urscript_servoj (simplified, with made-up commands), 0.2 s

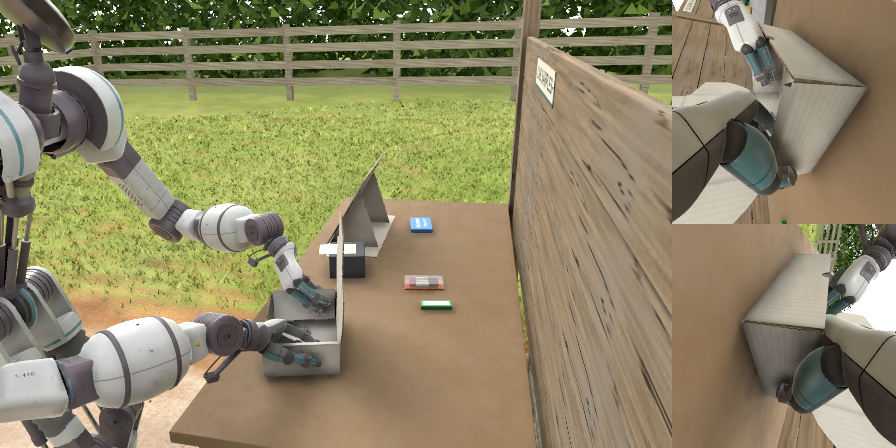R joints 44 49 -58 109 33 -19 -53, 671 -100 41, 84 6 -53, -7 100 0, 5, tips 17 46 152, 30 71 153, 6 71 154. L joints 26 36 -27 115 38 -45 -62, 660 143 59, 73 11 -68, -15 99 -1, 25, tips 21 -35 153, 30 -83 155, 6 -76 155. Torso joints 517. Base. Camera 864 -1166 758, -11 93 -34, 99 11 -3
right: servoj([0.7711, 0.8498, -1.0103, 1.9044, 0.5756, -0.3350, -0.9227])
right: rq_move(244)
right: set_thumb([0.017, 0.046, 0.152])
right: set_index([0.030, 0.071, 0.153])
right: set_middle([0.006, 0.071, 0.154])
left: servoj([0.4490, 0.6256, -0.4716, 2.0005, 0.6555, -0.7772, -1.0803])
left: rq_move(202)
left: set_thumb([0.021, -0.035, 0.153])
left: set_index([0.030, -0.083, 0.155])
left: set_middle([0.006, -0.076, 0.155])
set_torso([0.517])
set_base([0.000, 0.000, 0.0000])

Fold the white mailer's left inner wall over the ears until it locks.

right: servoj([0.7527, 0.8423, -1.0023, 1.8880, 0.5494, -0.3024, -0.9324])
right: rq_move(255)
right: set_thumb([0.022, 0.058, 0.148])
right: set_index([0.030, 0.067, 0.151])
right: set_middle([0.006, 0.067, 0.152])
left: servoj([0.3774, 0.6165, -0.4584, 2.0082, 0.5426, -0.6230, -1.1308])
left: rq_move(207)
left: set_index([0.030, -0.083, 0.154])
left: set_middle([0.006, -0.071, 0.155])
set_base([0.000, 0.000, -0.0003])
